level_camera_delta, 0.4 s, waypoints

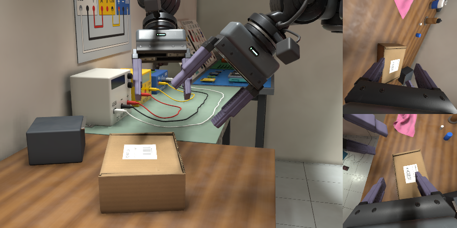R -16 143 701, 4 81 -58, -100 0 -7, 80. L 44 132 584, -70 72 -6, -71 -70 -5, 80. Base. Camera 312, 0 26 97, 100 0 0

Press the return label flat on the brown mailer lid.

done
